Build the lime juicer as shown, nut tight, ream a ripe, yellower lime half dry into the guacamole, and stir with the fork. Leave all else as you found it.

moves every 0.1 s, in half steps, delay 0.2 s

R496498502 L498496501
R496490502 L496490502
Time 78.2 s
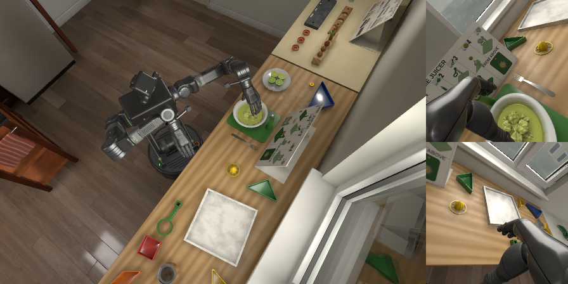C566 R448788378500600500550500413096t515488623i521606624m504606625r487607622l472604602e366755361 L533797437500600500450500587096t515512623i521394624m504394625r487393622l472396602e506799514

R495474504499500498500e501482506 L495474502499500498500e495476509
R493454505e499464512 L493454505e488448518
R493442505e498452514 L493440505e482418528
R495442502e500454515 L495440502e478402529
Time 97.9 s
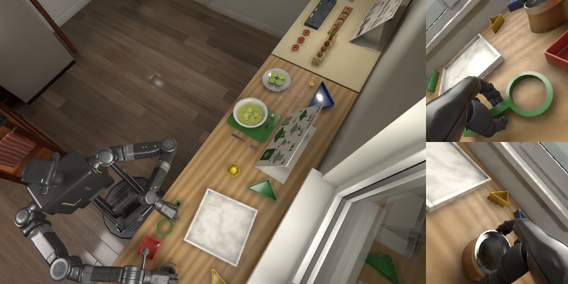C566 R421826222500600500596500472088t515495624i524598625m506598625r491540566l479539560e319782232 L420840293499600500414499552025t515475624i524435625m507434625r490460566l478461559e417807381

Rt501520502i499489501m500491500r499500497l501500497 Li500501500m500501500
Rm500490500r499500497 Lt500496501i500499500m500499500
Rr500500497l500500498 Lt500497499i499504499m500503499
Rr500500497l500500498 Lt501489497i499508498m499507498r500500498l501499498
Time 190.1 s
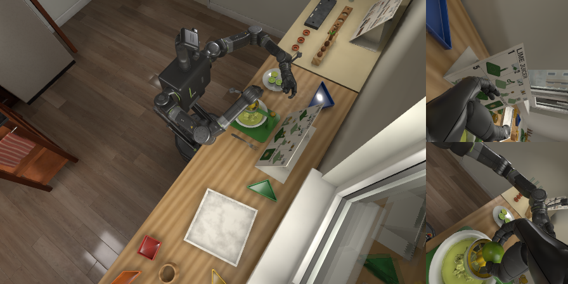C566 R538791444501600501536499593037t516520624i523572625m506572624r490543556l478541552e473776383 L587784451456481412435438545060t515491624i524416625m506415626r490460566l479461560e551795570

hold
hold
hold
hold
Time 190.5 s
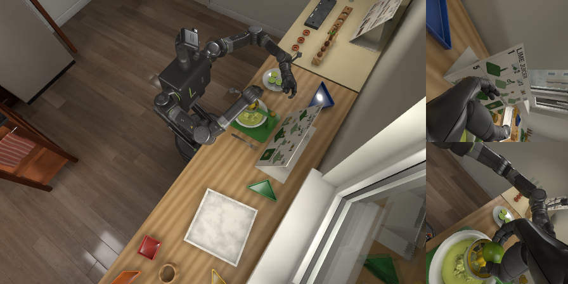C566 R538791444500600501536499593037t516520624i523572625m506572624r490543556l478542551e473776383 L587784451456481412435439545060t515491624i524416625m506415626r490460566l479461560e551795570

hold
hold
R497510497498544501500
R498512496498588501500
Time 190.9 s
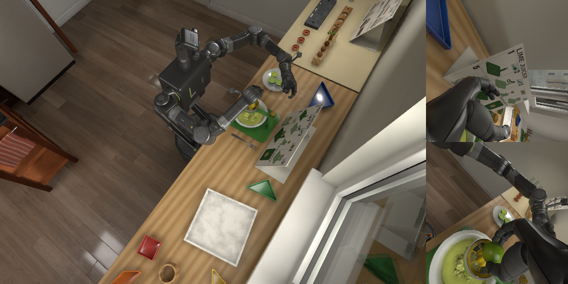C566 R538791444500600501536499593037t516520624i523572625m506572624r490543556l478542551e473776383 L587784451456481412435439545060t515491624i524416625m506415626r490460566l479461560e551795570

R497512497500610500500e454456465
R497512497500612500500e469444485
R497512499500612500500e487438506
R498512501500616500500e504436524 Le501490502
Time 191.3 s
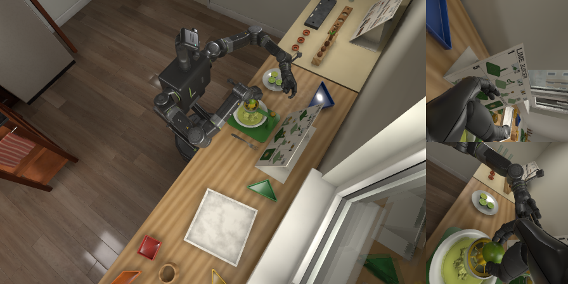C566 R538791444500600500580500560037t514520624i524571625m506572624r490543556l478542551e467771379 L587784451456481412435439545060t515491624i524416625m506415626r490460566l479461560e551795570

R498512501500618500500e520432546
R497512499501620502500
R497512499501622502500
R497510499498622501500e542436595
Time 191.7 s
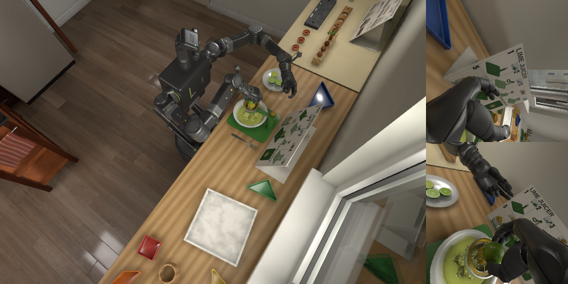C566 R538791444501600500599499485037t514520624i524571625m506572624r490543556l478542551e466757382 L587784451456481412435439545060t515491624i524416625m506415626r490460566l479461560e551793570

R497510497498564501500e518450560
R497510497498476501500e484490488
R496512495501408502500e464536428
R496512495500382500500e462566414
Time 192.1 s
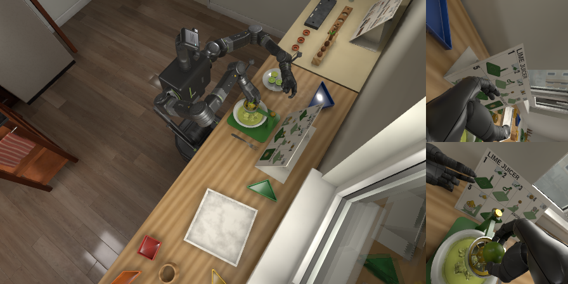C566 R538791445501600500574500432037t514520624i523571624m506572624r490543556l478542551e473745397 L587784451456481412435439545060t515491624i524416625m506415626r490460566l479461560e551794570

R497512497500380500500e472580427
R497512499498384501500
R499510498498388501500
R499510498500388500500
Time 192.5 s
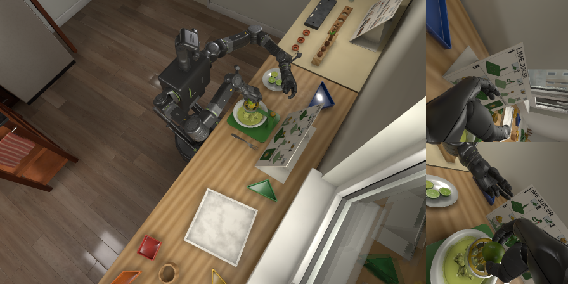C566 R538791444500600500600500504037t515520624i523571624m506572624r490543556l478542551e465755383 L586784450456481412435439545060t515491624i524416625m506415626r490460566l479461560e551794570

R498512496502388499500 L497498499
R497512497500386500500
R497510499500404500500
R499510498501480502500
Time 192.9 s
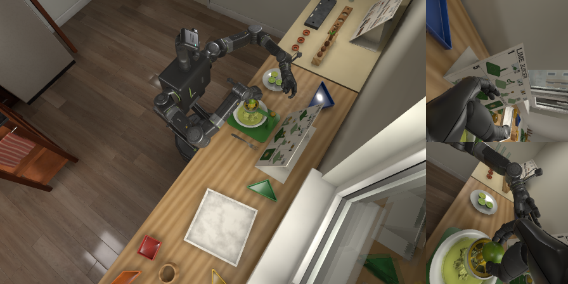C566 R538791444501600500570499572037t515520624i523571625m506572624r490543556l478542551e466769378 L586784451456481412435439545060t515491624i524416625m506415626r490460566l479461560e551794570

R499512498501560502500e471478478
R497512497500602500500
R495512498500612500500
R495512498501612502500
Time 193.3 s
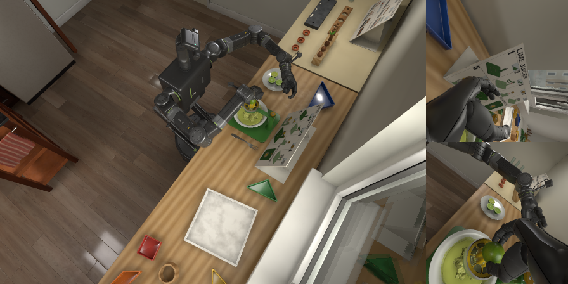C566 R538791444500600500569500572037t515520624i524571624m506572624r490543556l478542551e468771379 L587784451456481412435439545060t515491624i524416625m506415626r490460566l479461560e551793570

R497512499501612502500
R498512501500614500500e516420552
R499510498498618501500e527416571
R499510498498622501500e540432585
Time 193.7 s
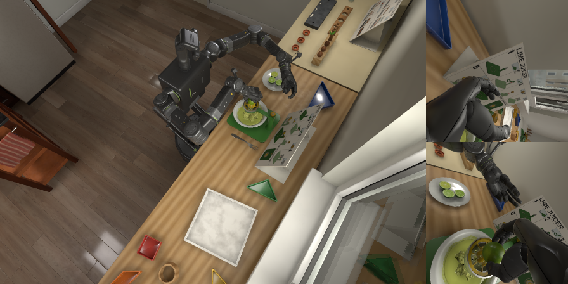C566 R538791444500600501600500504037t514520624i524571624m506572624r490543556l478542551e464759380 L586784451456481412435439545060t515491624i524416625m506415626r490460566l479461560e551793570

R498510496498622501500e551454596
R497510497498564501500e528478553
R497512497498476501500e492510482
R496512495501408502500e465540426
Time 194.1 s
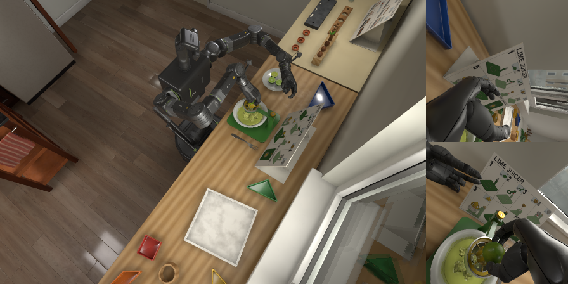C566 R538791444501600500573500432037t514520624i524571624m506572624r490543556l478542551e471745395 L586784451456481412435439545060t515491624i524416625m506415626r490460566l479461560e551793570

R496512495501382502500e460560413
R497512497500380500500
R497512499500384500500
R498512501500386500500
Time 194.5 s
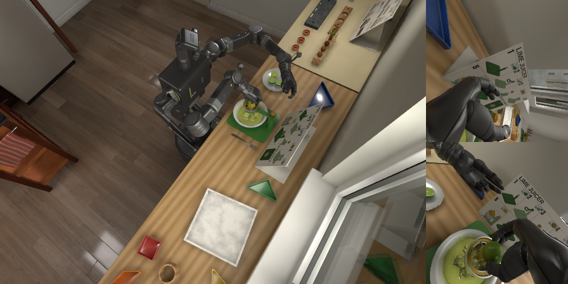C566 R538791444500600501599500483037t515520624i523571624m506572624r490543556l478542551e466749386 L586784450456481412435439545060t515491624i524416625m506415626r490460566l479461560e551793570

R497510499500388500500
R497510499500388500500
R498510496500386500500
R499510498500404500500e540544526
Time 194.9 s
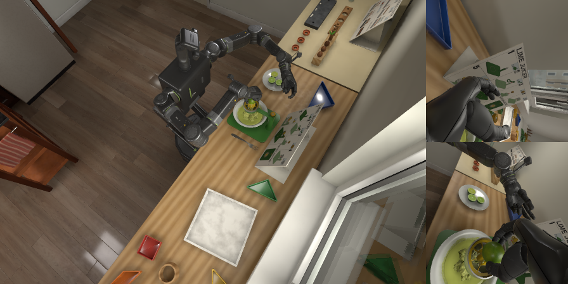C566 R538791444500600500582500557037t515520624i523571625m506572624r490543556l478542551e464763378 L586784451456481412435439545060t515491624i524416625m506415626r490460566l479461560e551793570

R499510498500480500500e506508504
R497512499500560500500e471476480
R497510497500604500500e456452474
R495512498501610502500e466438491
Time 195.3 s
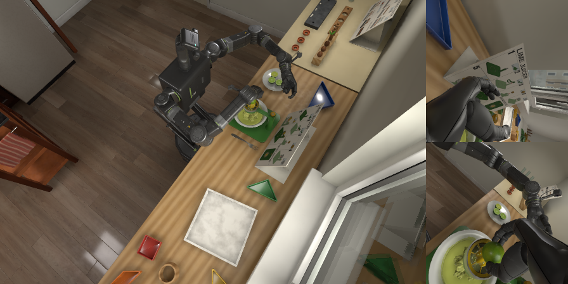C566 R538791444501600500555500583037t515520624i524571624m506572624r490543556l478542551e469771381 L587784451456481412435438545060t515491624i524416625m506415626r490460566l479461560e551793570

R497512499501610502500
R497512499500610500500
R497512499500614500500
R497512499501620502500
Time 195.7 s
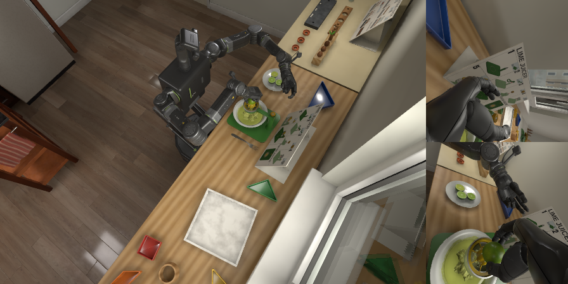C566 R538791444500600500597500524037t514520624i524571624m506572624r490543556l478542551e463759379 L586784451456481412435439545060t515491624i524416625m506415626r490460566l479461560e551794570

R499510498499624503500e545440587
R499510498498622501500e550450598
R497510497498566501500e527474556
R497512497498476501500e492510482
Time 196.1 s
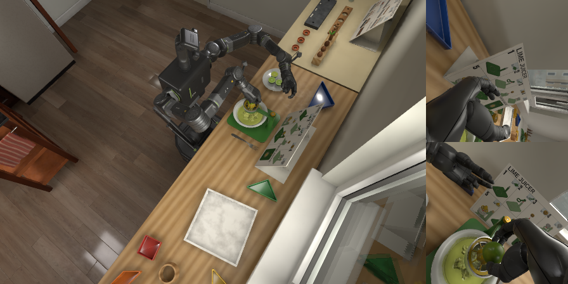C566 R538791444500600501584500446037t514520624i524571624m506572624r490543556l478542551e468746391 L586784451456481412435439545060t515491624i524416625m506415626r490460566l479461560e551793570

R496512495499406503500e469540429
R496512495498382501500e462560414
R497510497500380500500e465570421
R497512499500384500500
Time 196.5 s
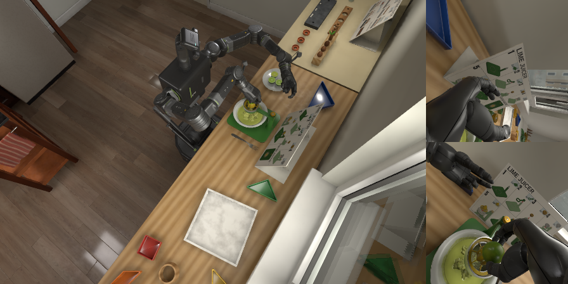C566 R538791444500600500593500464037t515520624i523571624m506572624r490543556l478542551e468745391 L586784451456481412435439545060t515491624i524416625m506415626r490460566l479461560e551793570

R497510499500388500500
R497510499500390500500t502535488i499483496m500485495
R499510498500390500500
R499512498500388500500
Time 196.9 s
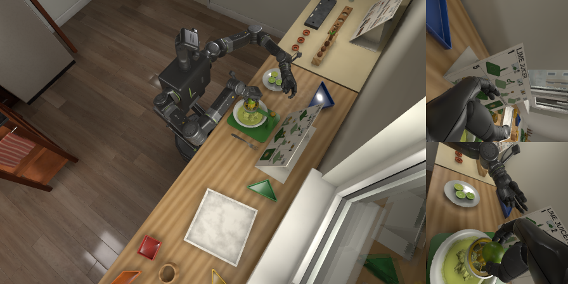C566 R538791444501600500592500540037t515520624i523571625m506572624r490543556l478542551e463758379 L586784451456481412435439545060t515491624i524416625m506415626r490460566l479461560e551793570

R497510499500400500500
R497510499501472502500e509516505
R497512499501554502500e472472482
R497510497500600500500e456448475
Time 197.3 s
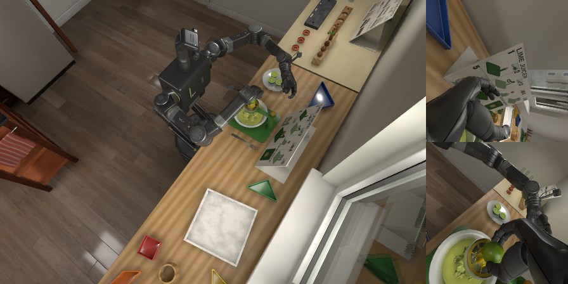C566 R538791444501600500546499589037t515520624i525571625m507572624r490543556l478542551e469771380 L587784451457481412435438545060t515491624i524416625m506415626r490460566l479461560e551793570

R495510498500606500500
R497512497501606502500t504534489i497483496m499482495
R499512498501610502500
R499512498500612500500
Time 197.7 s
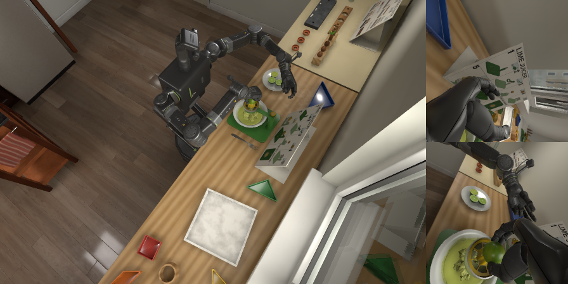C566 R538791444501600500590499544036t512521624i525571625m507573625r490543556l478542551e463762378 L586784451456481412435439545060t515491624i524416625m506415626r490460566l479461560e551793570

R499512498498618501500t507534489e528428569
R498512496499620503500e540434585
R498512496499622503500e549450596
R497510497498582501500t508534489e536474567
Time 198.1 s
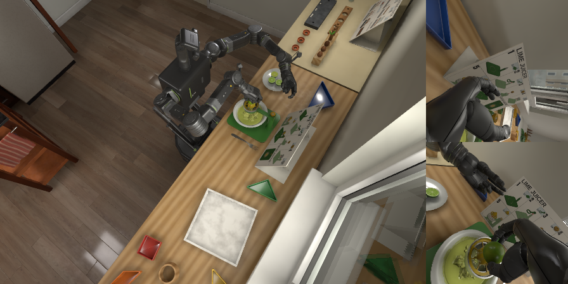C566 R538791445501600501595500468036t512521624i525571625m507573625r490543556l478542551e465748386 L586784451456481412435439545060t515491624i524416625m506415626r490460566l479461560e551794570

R497512497498494501500e500506496
R496512495499418503500e472534436
R496512495501384502500e462556414
R495512498500380500500e468568422
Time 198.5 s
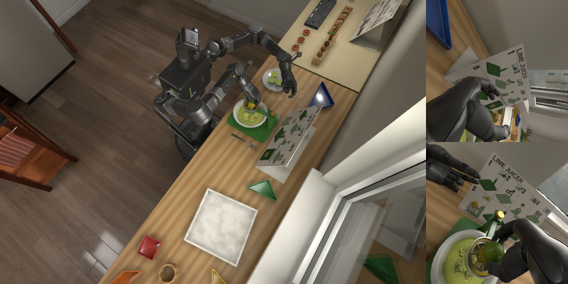C566 R538791445501600500582499443037t515520624i525571625m507572625r490543556l478542551e470741397 L587784451456481412435439545060t515491624i524416625m506415626r490460566l479461560e551793570

R496512500500384500500e476574434
R496512502498388501500
R498512501500390500500
R497512499500392500500
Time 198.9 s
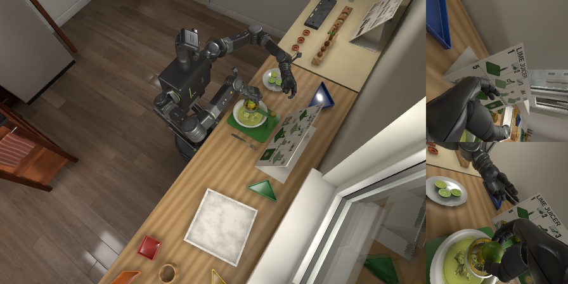C566 R538791444500600500598500518036t518520624i524572625m507571625r490543556l478542551e462753381 L586784451456481412435439545060t515491624i524416625m506415626r490460566l479461560e551793570

R498512496501390502500t500535489m499485495
R498510496500388500500
R499510498500418500500
R497512499500460500500
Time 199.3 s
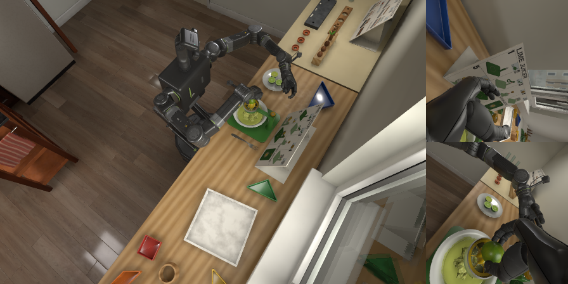C566 R538791444500600500560500580036t518520624i524572625m506571625r490543556l478542551e466766378 L586784451457481412435439545060t515491624i524416625m506415626r490460566l479461560e551793570

hold
hold
Rt499535489
hold
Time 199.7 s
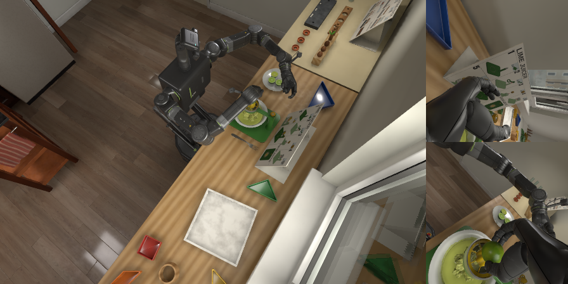C566 R538791444501600500536499593037t517520624i524572625m506571625r490543556l478542551e471771382 L586784451456481412435439545060t515491624i524416625m506415626r490460566l479461560e551793570

hold
hold
R498510496499544503500e476486480
R499510498499588503500e452460466
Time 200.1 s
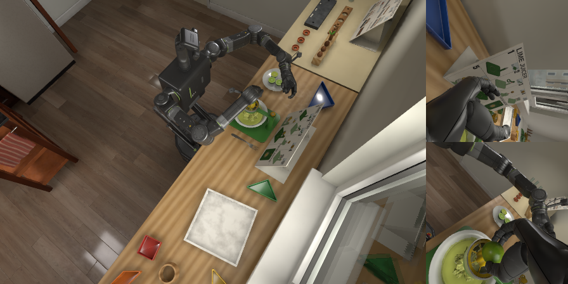C566 R538791444501600500536499593037t516520624i524572625m506572625r490543556l478542551e471771382 L586784451456481412435439545060t515491624i524416625m506415626r490460566l479461560e551793570

R498512496500610500500e446432471
R497512497500608500500e457420493
R497512497500606500500
R497512499501606502500
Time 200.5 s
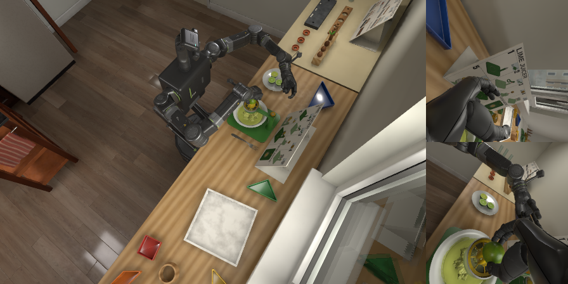C566 R538791444501600500580500560037t513520624i525571625m506573625r490543556l478542551e464764378 L586784451456481412435439545060t515491624i524416625m506415626r490460566l479461560e551793570

R497512499501608502500
R498512496500614500500t507534489m500482494
R498512496498620501500e537434589
R498512496499624503500e546442604
